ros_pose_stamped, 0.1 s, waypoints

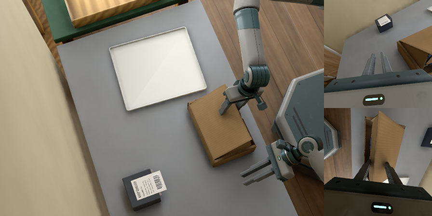R 642 -27 139, 27 0 -96, 96 0 27, 54. L 687 231 131, 82 1 -57, -15 -96 -24, 22. Base. Camera 1026 497 1850, -8 -34 -94, -94 34 -4
right_pose: {position: {x: 0.6422, y: -0.0272, z: 0.1393}, orientation: {x: 0.702, y: 0.698, z: 0.097, w: 0.099}}
right_gripper: {position: 0.0545}
left_pose: {position: {x: 0.6867, y: 0.2312, z: 0.1308}, orientation: {x: -0.877, y: 0.122, z: -0.460, w: 0.072}}
left_gripper: {position: 0.0216}
base: {forward: 0.0000, left: 0.0000, turn_left: 0.000}

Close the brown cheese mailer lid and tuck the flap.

right_pose: {position: {x: 0.6418, y: -0.0273, z: 0.1369}, orientation: {x: 0.703, y: 0.698, z: 0.098, w: 0.099}}
right_gripper: {position: 0.0529}
left_pose: {position: {x: 0.6909, y: 0.2311, z: 0.1306}, orientation: {x: -0.873, y: 0.134, z: -0.462, w: 0.078}}
left_gripper: {position: 0.0246}
base: {forward: 0.0006, left: -0.0001, turn_left: 0.000}
